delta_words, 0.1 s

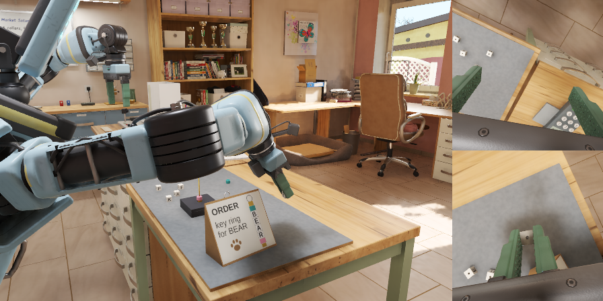R 141 300 781, 48 87 14, 30 -1 -95, 15. L -360 118 1146, 0 100 0, -64 0 77, 110. Base. Camera 425, 0 25 97, 100 1 0

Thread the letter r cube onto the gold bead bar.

R left 39 up 23 away 24 ccw 3 close 6 L right 0 B500500500
